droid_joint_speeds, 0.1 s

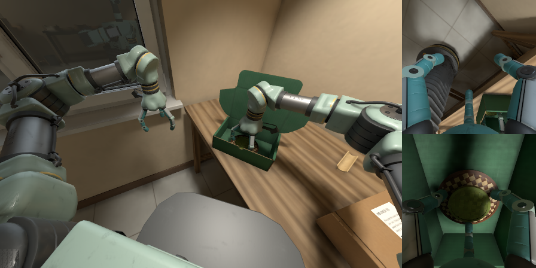R joints 95 15 -101 77 -112 98 76, 562 -51 31, 0 0 -100, -72 69 0, 90, tips 0 -53 147, 46 26 147, -46 26 147. L joints 99 56 -87 103 -125 122 26, 480 319 124, 0 0 -100, 94 35 0, 103, tips 0 60 146, 52 -30 147, -51 -29 146. Torso joints 256. Base. Camera 105 25 495, 68 20 -70, 29 -96 0

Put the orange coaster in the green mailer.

[0.39, 0.08, 0.04, 0.16, 0.18, 0.25, -0.41, 0.45, 0.000, 0.000, 0.000, 0.000, 0.000, 0.000, 0.000, 0.000, 0.000, -0.04, -0.11, 0.01, -0.80, -0.19, 0.06, 0.62, 0.27, 0.000, 0.000, 0.000, 0.000, 0.000, 0.000, 0.000, 0.000, 0.000, 0.000, 0.000, 0.000, 0.00]
